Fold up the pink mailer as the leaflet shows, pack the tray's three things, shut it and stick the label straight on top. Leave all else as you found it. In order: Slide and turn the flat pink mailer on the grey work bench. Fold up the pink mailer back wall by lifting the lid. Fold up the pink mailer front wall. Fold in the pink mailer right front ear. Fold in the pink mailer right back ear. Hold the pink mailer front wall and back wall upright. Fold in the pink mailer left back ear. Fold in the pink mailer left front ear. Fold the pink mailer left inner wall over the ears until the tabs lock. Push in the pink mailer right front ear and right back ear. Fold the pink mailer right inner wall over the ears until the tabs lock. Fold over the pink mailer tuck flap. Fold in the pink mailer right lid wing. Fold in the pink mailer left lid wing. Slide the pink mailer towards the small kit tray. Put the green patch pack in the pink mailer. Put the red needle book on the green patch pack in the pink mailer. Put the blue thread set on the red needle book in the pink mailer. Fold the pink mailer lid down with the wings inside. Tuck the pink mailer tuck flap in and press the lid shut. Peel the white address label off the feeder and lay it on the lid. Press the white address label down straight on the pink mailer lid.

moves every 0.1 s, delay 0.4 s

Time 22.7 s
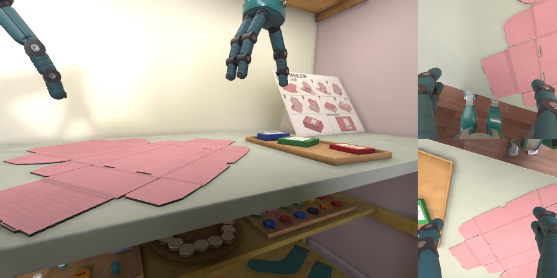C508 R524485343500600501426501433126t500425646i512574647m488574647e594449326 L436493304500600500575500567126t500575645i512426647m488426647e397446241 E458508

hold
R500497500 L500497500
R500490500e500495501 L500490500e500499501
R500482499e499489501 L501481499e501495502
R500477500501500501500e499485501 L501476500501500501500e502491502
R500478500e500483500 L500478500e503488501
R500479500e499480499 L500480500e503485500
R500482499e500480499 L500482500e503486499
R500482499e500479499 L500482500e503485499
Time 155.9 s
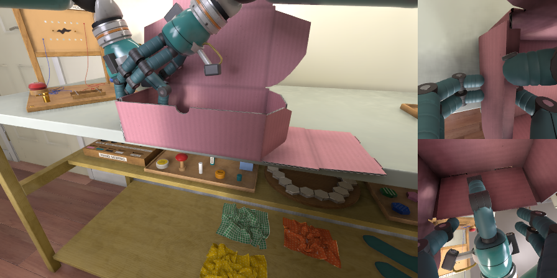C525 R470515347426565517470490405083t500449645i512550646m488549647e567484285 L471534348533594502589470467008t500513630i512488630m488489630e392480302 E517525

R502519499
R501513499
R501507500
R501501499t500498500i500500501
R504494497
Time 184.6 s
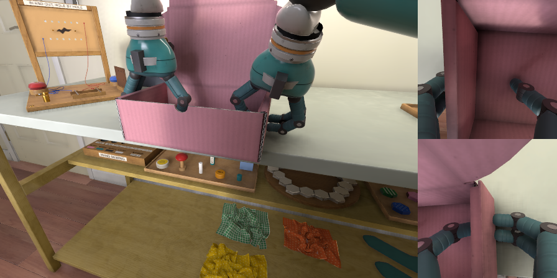C525 R526534339495588548593521470020t500478630i512514629m488516629e589501273 L475533344500599515595505470066t500542646i512460647m488460646e405479311 E517525

Rt500511494i500494498m500490497 Lt500499501
Rt500512494i500493498
Rt500512493i500492497m500489496
Rt500513492i500492496m500488495 Lt500499500
Rt500512493i500491496m500487495
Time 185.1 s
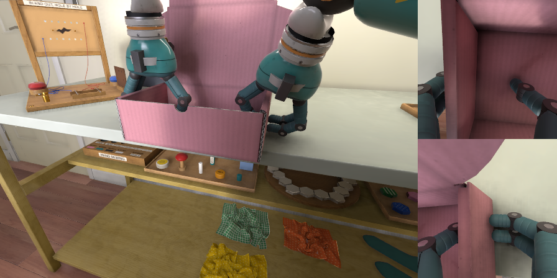C525 R527535339491587549592527470011t500483628i512510629m488513629e592503270 L475533344500599515595505470066t500542646i512460647m488460646e405479311 E517525

Rt500513492
Ri500490495m500487494e503494502
Rt500514490m500486493e508483505
Re511475506
Re510473506
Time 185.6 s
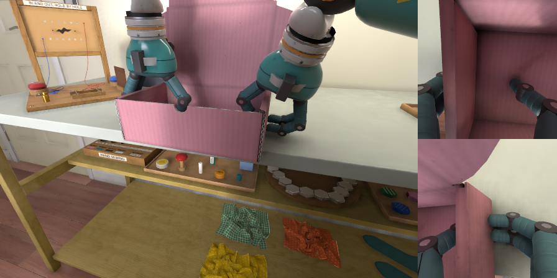C525 R527534339491587549592527470007t500486629i512509629m488511629e592503270 L475533344500599515595505470065t500541645i512460647m488460646e405479311 E517525

Rt500515489i500489493m500485492e509473506
R500500501e506479504
Re503491501
Rt500516488i500488493m500484491
hold
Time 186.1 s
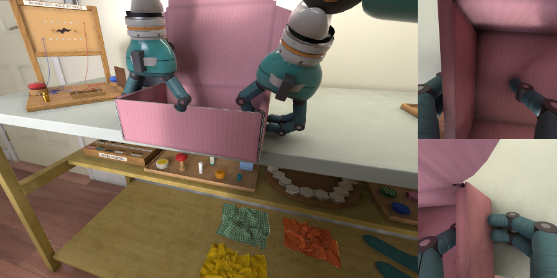C525 R527534339491587549592527470006t500486629i512508630m488511630e596493273 L475534344500599515595505470064t500541645i512460647m488460646e405479311 E517525

hold
R500500501501501494500t500514491i500491495m500487494
R500500502502501486500t500511493i500493496m500490495
R501500503503501484500t500509494i500495497m500492496 Lt500501501
R502499504505501485500t500507496i500496498m500494497
R502499504506501486500t500505497m500495498
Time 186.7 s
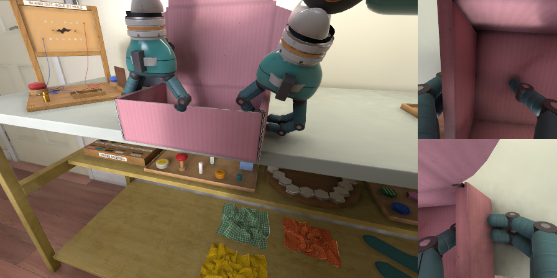C525 R527534339492587549592525470006t500486629i512508629m488510630e597487274 L475534344500599515595505470064t500541645i512460647m488460646e405479311 E517525

R502500504507501488500t500503498i500498499m500496499
R501501504507501492500t500502499m500498500
R501502503506500495500i500498498 Lt500499501
R501505503505500497500
R502507503505500497500
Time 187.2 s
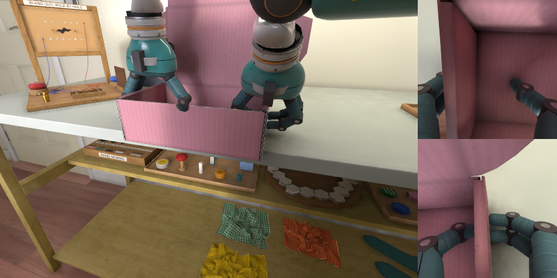C525 R528534341517581556595501470005t500487628i512509631m488509629e588483280 L475533344500599515595505470065t500542646i512460647m488460646e405479311 E517525

R502507503 Lt500499500
hold
hold
R502508502504500498500i500497499m500498500
R502509503t500501500i500499500m500499500 Lt500499500
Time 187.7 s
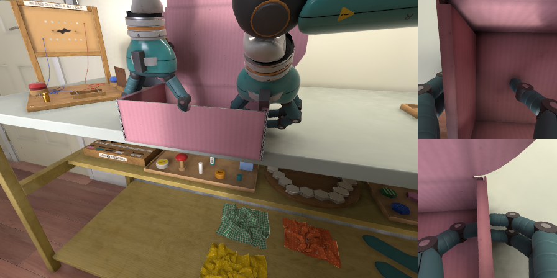C525 R528534342522575562595497470006t500486628i512509630m488508629e585483281 L475533345500599516595505470065t500542646i512460647m488460646e405479311 E517525

R502511503504501498500t500499500i500501500m500501500
R502512503505501498500t500498500i500502500m500502500
R502514503t500496500i500504500m500504500
R502517503505500497500t500495500i500505500m500505500
R502519503505500497500t500495500i500507500m500507501
R503522503505500497500t500499500i500506500m500506501 Lt500499500
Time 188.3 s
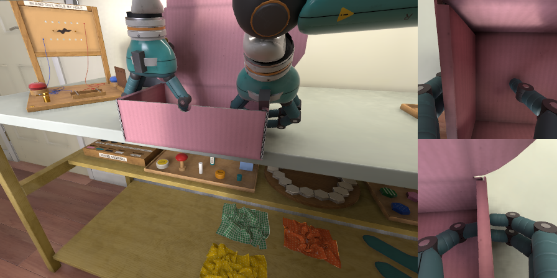C525 R528534342522575562595497470006t500485629i512509630m488509629e585484281 L475534344500599516595505470065t500541645i512460647m488460646e405479311 E517525

R503525503505501497500t500501501
R504527503506501496500t500501501
R500502503500500500500t500502500i500499500m500500501 L500502503500500500500
Rt500501500i500499500 Lt500499501
R500502505505501498500t500501500m500499500 L500502502500500501500
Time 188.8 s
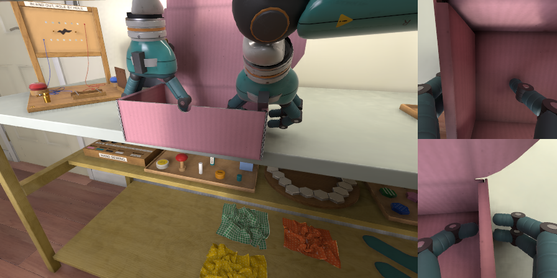C525 R528534343521574564595498470019t500480629i512516630m488516630e585484281 L475534344500599516595505470065t500541645i512460647m488460646e405480311 E517525

hold
L499502500
Rt500498500i500502500m500502500
R499502498t500491500i500509500m500509500 Lt500501500
R499501498500499499500 L500503501500499502500
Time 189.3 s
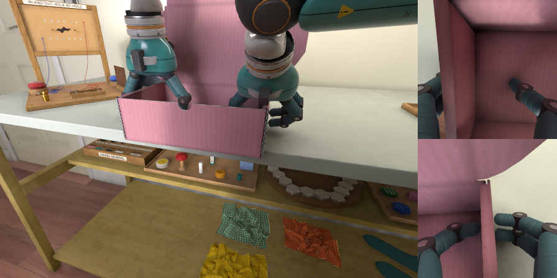C525 R528533344520576562595499470018t500482629i512517630m488517631e585483281 L476533344501599515595504470064t500540646i512460647m488460646e405479310 E517525

R499499498498498499500 L500501502500498503500
R499496497497498500500t500501500i500500501m500501500 L499498503
R499491496494499502500t500494500i500507500m500507500 L499491503500499502500
R498486494490500504500t500493501i500507500m500507500 L500482501500499501500
R498482492487500506500t500493500 L500475500
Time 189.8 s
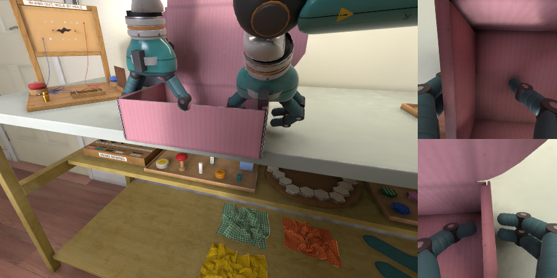C525 R528533344521575563596498471030t500476629i512523630m488523631e585483281 L476533344500599515596505471064t500540646i512460647m488460646e405479311 E517525

R498480490485500508500 L499470500
R499478488484500509500 L499468501
R500476487484500509500 L499467501
R503477487486500510500 L499477500
R506478488488499512500 L500491500
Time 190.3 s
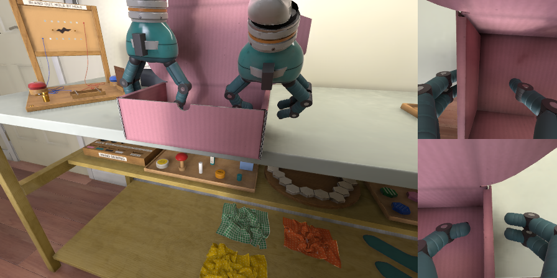C525 R527526340515586549596499473046t500468630i512531631m488531631e587477281 L475524345497599515596507473065t500541646i512460647m488460646e407474312 E517525

R512481491491498515500
R518482494495499516500
R515488496498500512500
hold
R500500500
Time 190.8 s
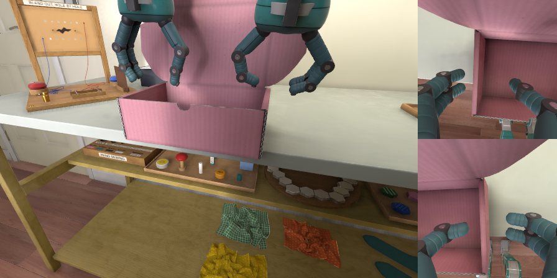C525 R528515333498596526596509472048t500467629i512532631m488532631e591474280 L475513345497599515596507473065t500541646i512460647m488460646e407470313 E517525

hold
R500500500500500500500
hold
hold
R500501499
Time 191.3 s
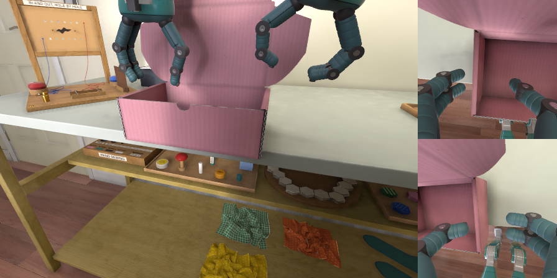C525 R532510331482596522593524473048t500467629i512532631m488532631e600475275 L475513345497599515596507473065t500541646i512460647m488460646e407470313 E517525

hold
hold
hold
R500500500t500498503i500503503m500503503
Rt500492510i500514511m500513511
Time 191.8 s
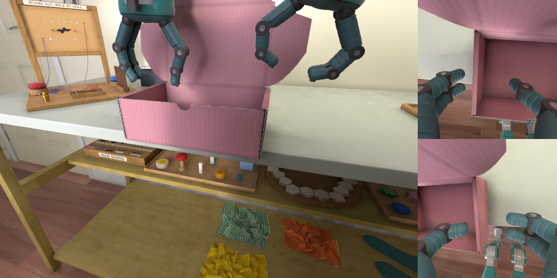C525 R532510331481596522593524473048t500467629i512532631m488532631e600475275 L475513345497599515596507473065t500541646i512460647m488460646e407470313 E517525

Rt500472517i500529516m500529516
Rt500465514i500536513m500536513
Ri500524506m500525506
Rt500483500m500511501
Rt500492498i500506499m500506499
hold
R501500500t500500499i500500499m500500499 L501500499t500502500i500498500m500498500
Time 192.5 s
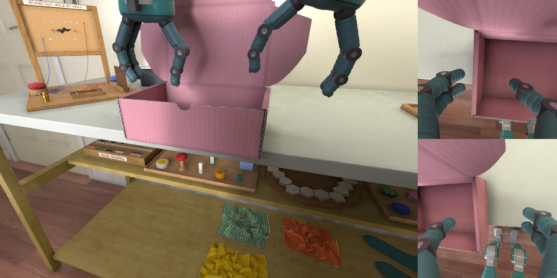C525 R533510331482596522593524473110t500437647i512565647m488565647e600475275 L475513345497599515596507473065t500541646i512460647m488460646e407470313 E517525

R507496499500500506500t500510500i500488500m500489500 L515499495503502499500t500510500i500490500m500490500
R516490498500501514500t500513500m500488500 L535498490507507496500
R523487498500502518500t500512500i500488500m500489500 L545500489509509495500
R524486497500502519500t500508500i500489500m500489500 L543503490509508495500i500497500m500497500
R523486497500502519500t500506500i500488500m500489500 L532513494508506495500
R522487498500502519500t500505500i500488500m500489500 L520524499508504496500
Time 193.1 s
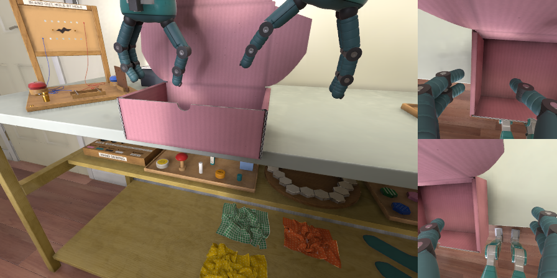C525 R534509330478595522592527473123t500429646i512569647m488570647e603475273 L477513345498599517596507472069t500543646i512457647m488457646e409470313 E517525

R522487498500502519500t500505500i500488500m500489500 L511531502507502497500
R521487498500502518500t500507500i500488500m500489500 L505533504505501498500
R518488500499503518500t500508500i500495500m500489500 L501530504503500499500
R514489503498504518500t500506500i500501500m500499500 L500525502
R509490506498505517500t500507500i500496500m500495500 L500520501501500500500
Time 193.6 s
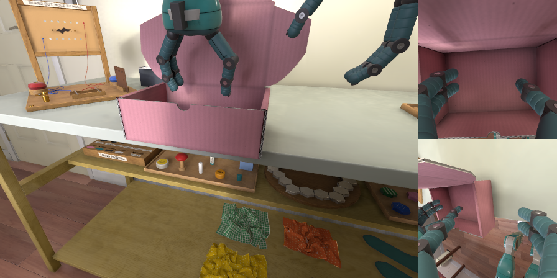C525 R545501329447582523576557470090t500443646i512550647m488552647e617481259 L497518341509594532592505460084t500551646i512450647m488450646e418476317 E517525

R503490509497507517500t500501500i500503500m500504500 L499517500
R499491511496508516500t500502500 L499511500
R498492513495508516500 L498510500t500501500
R498492514495508516500
R497492514495508516500
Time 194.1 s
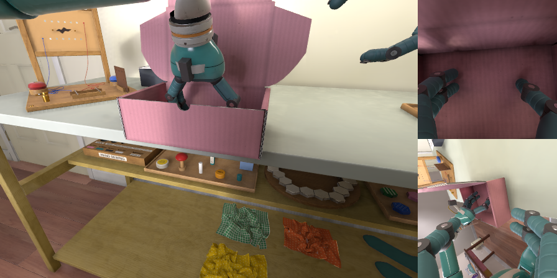C525 R554494330425560526550579464072t500452646i512542647m488542647e622488250 L498533343511592537592506460084t500551646i512450647m488450646e418484315 E517525

R497491514496509516500i500501500
R497491513496509516500
R497491513496508516500 Lm500500501
R497492513495508516500
R497491514495508516500 Lt500501501
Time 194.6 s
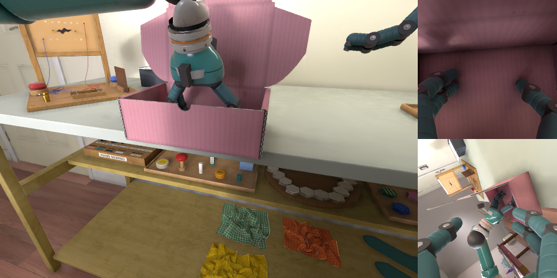C525 R553488337414537534518586451073t500454646i512544647m488544647e619495250 L499534343513592538592504460084t500551645i512450647m488450646e417485315 E517525

R495492514496508516500
R490493513497507513500 Lt500502501
R484495513497506510500
R476497513498504506500
R469499513499502503500 L499510500m500500501
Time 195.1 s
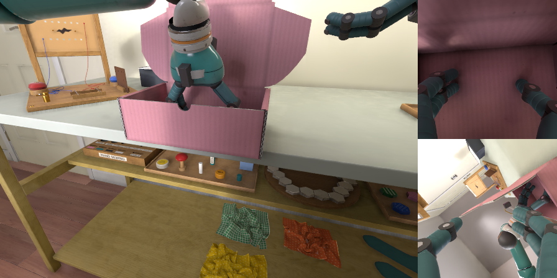C525 R551482344412514546483581444073t500454646i512545647m488544647e616503249 L499534343512592538592504460084t500551645i512450647m488450646e417485315 E517525

R465500513
R464500513501500500500 Lt500502500
R468500511503500498500
R475501508505500497500t500501500i500498500m500499500
R485500504508501495500t500504500i500495500m500495500
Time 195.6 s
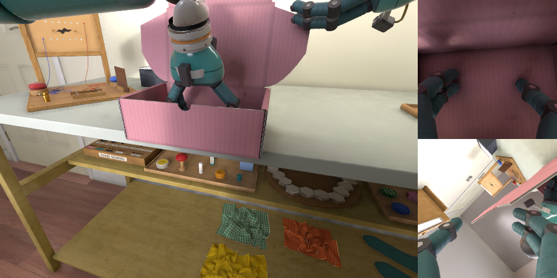C525 R540479351415502553465574443073t500454646i512545647m488544647e610506253 L499533343513592538592504460084t500551646i512450647m488450647e417485315 E517525

R493500500512501492500
R497500498515501490500t500504500i500495500m500495500 Lt500503500
R499501497515501490500t500501500i500499500m500499500
R500501496515502490500t500511498i500492499m500492499e500506495
R500501496515502490500t500524495i500481497m500483497 Lm500501500
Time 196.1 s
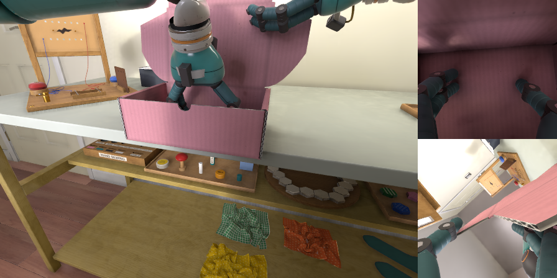C525 R525479355416501554468580449071t500455646i512543647m488544647e603506260 L499533343512592538592504460084t500551645i512450647m488450647e417485315 E517525

R500501496516502489500t500534490i500472494m500474494
R501503496516503488500m500480495
R501506496516503488500t500525492i500474494m500483496
R502508496515503488500t500517495i500485497m500491499 Lt500503501
R502510496515503489500t500512497i500493499m500498501
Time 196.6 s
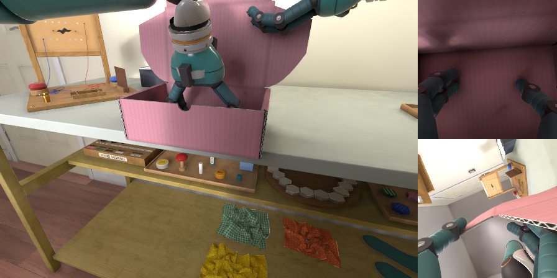C525 R524479352417500556483595475056t500464645i512541647m488534646e603508259 L499534343512592538592505460084t500551645i512450647m488450647e417485315 E517525

R502511496515503489500t500500501i500502502m500508504
R502511496514503488500t500491503i500511503m500516505 Lm500499501
R502512496514503488500t500495503i500508503m500512504 Lm500499500
R501513496514503488500t500498502i500508503
R501514497514503488500i500510503
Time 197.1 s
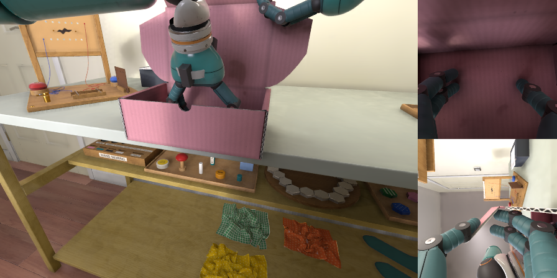C525 R523479349420499560503600505014t500481642i512516643m488510641e605510256 L499534343512592538592504460084t500551645i512450647m488451646e417485315 E517525

R500515497514503488500i500511503
R500517498513504487500t500501500i500512502 Lt500503500
R500514499509502490500t500502500i500513503
Ri500515502m500501500 Lm500500501
R499505503496499502500t500492499i500526501m500509500
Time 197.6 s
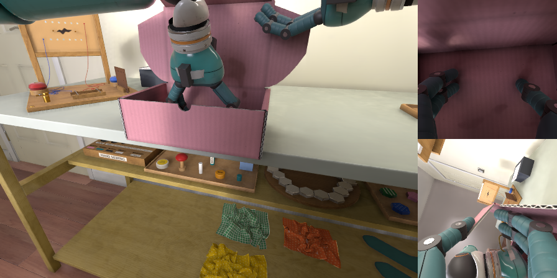C525 R524483346424498565527590534030t500473646i512517645m488524646e607513250 L499534343513592538592504460084t500551646i512450647m488450646e417485315 E517525

R499503504489498508500t500488499i500530500m500511500 Lt500503500
R499500505486498511500t500487499i500529499
R499498505485497511500t500491499i500523499
R500497505485497511500i500517499
R500496505486498511500t500502499i500504500m500498500
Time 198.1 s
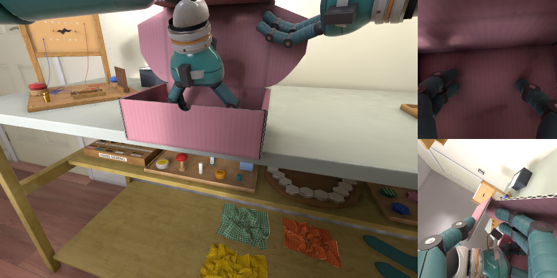C525 R524486345426499567535584541034t500473646i512523647m488526646e608513249 L499534343513592538592504460084t500551646i512450647m488450646e417485315 E517525

R502496504486498512500t500515498i500486500m500490499 Lm500499500
R505496502486498511500t500528494i500472497m500481496
R512497498487498510500t500534490i500468495m500477494
R521498495489498509500t500493501i500501500m500510501
R531500491490499508500t500481503i500512502
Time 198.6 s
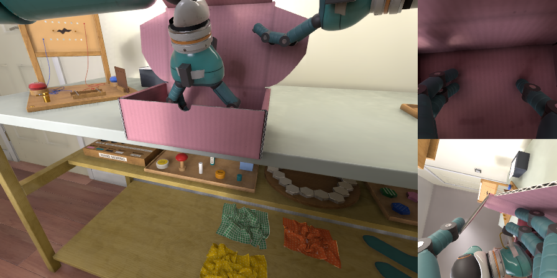C525 R523484346423500564515597518066t500458645i512549646m488535646e606513252 L499534343512592538592504460084t500551645i512450647m488450647e417485315 E517525

R538501488491499507500t500474505
R541500487491499507500t500490501i500507501
R541499487491500507500t500499500 Lm500499501
R528499491494500504500t500503500
R511501497
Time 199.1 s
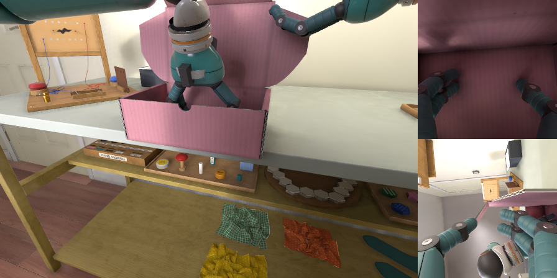C525 R532482344421500561496600495041t500470644i512530645m488528646e610512248 L499534343512592538592504460084t500551645i512450647m488450646e417485315 E517525

hold
hold
Lm500498501
hold
R500501502
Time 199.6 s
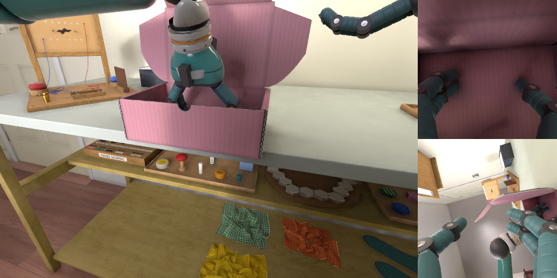C525 R548481338421501561488598483057t500462645i512536646m488536646e616512239 L499534343512592538592504460084t500551645i512450647m488450647e417485315 E517525

R500501503 Lm500498500
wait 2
R503508497492498503500t500499500i500502500m500502500
R506516494485496505500
R508519493482496504500
R508518492482496504500
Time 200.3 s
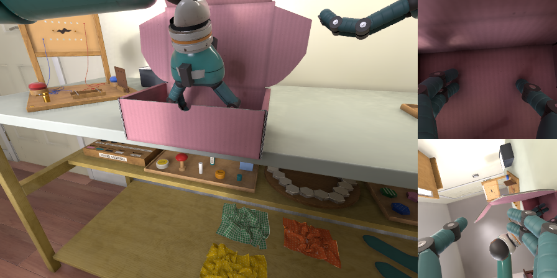C525 R548481339421501561488598483057t500462646i512537646m488536646e616512239 L499534343512592538592504460084t500551645i512450647m488450647e417485315 E517525

R508518492482496505500 Lt500504501
R508518493482495505500
R507518494482496504500
R505517496482497504500
R504516500482497503500 Lt500504500
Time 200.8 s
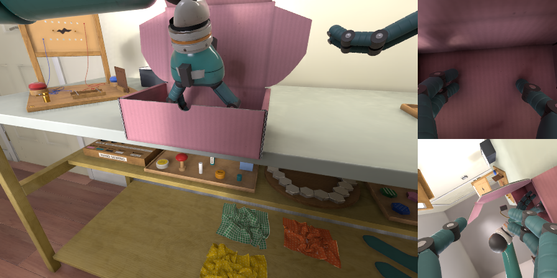C525 R551489335417510555483589458059t500461646i512538646m488538646e619510236 L499534343512592538592504460084t500551645i512450647m488450647e417485315 E517525

R502514504482498502500
R499513508481500501500
R497513511481501501500
R496512512481501501500
R496512512481501500500
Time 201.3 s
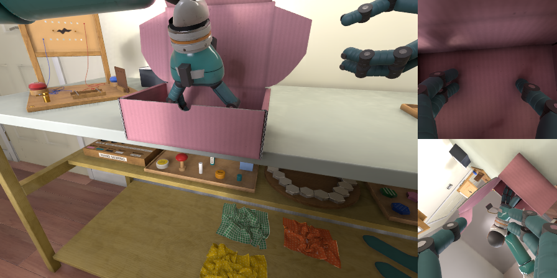C525 R554498332412520544480568430060t500461646i512538646m488538646e621507236 L499533343513592538592504460084t500551646i512450647m488450647e417485315 E517525

R497512512481501500500
R495512512482501501500
R487510512486501500500 Lt500504499
R479507511490500500500
R474503505495500500500
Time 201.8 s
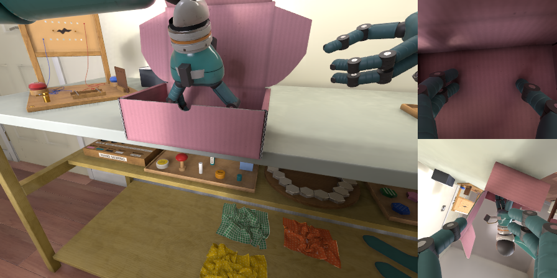C525 R553505337412532535478538410060t500461646i512538646m488538646e620500245 L499534343513592538592504460084t500551646i512450647m488450647e417485315 E517525

R473500497 Lt500504500
R477498486
R482499478
R480498479
R474498484 Lt500504501m500498500
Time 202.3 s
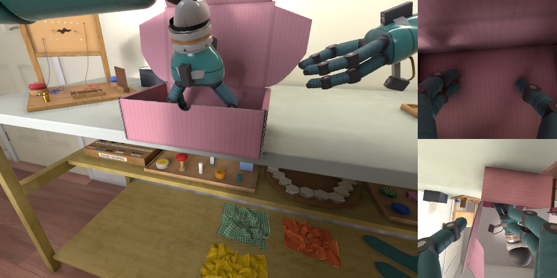C525 R544509341412539527477516404060t500461646i512538646m488538646e615498254 L499534343512592538592505460084t500551645i512450647m488450646e417485315 E517525

R469498491t500502500
R470498497
R480498500
R495500501t500503500
R513501498
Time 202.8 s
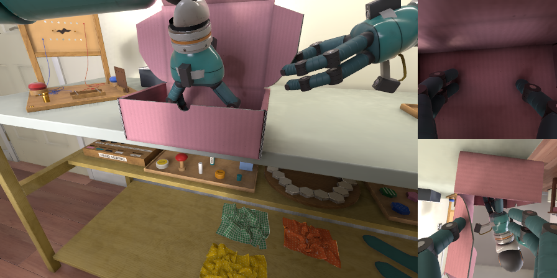C525 R532508332413539528476516404061t500460645i512538646m488538646e617498250 L499534343512592538592504460084t500551645i512450647m488450646e417485315 E517525

R526501492t500501500
R526500481
R518498473
R509499481t500499500
R503500494499500500500 Lm500498501
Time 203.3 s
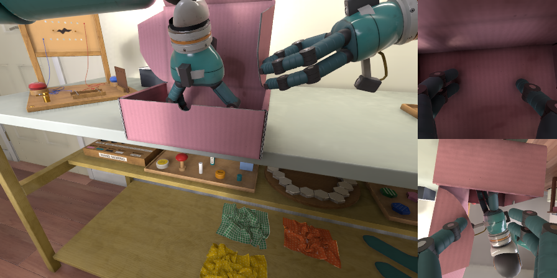C525 R527508330412539528477517404059t500462645i512538646m488538646e616499252 L499534343513592538592504460084t500551646i512450647m488450646e417485315 E517525

hold
Rt500499500
R501501501501499499500t500497500i500502500m500502500
R501498501504497494500
R502495501508494488500 L498508499499500502500t500498500i500504500m500502500
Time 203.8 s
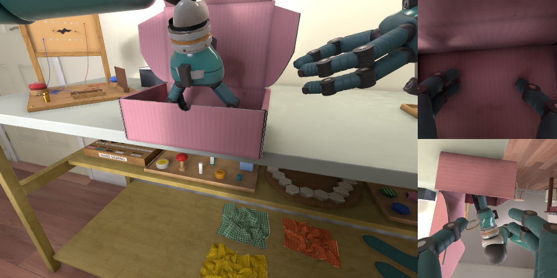C525 R535507321412539528477516404059t500462645i512538646m488538646e623497242 L499534343513592538592504460084t500551646i512450647m488450646e417485315 E517525

R502494500510493486500 L494498495496498502500t500496500i500505500m500504500
R502494500510493486500 L490484490494495501500m500504500
R501493499510493485500 L488470490494494499500t500495500i500504500
R501493498510493485500 L484465491494495497500t500485499i500512499m500511499
R501493498510493486500 L480462493494495494500t500499500i500503500m500503500
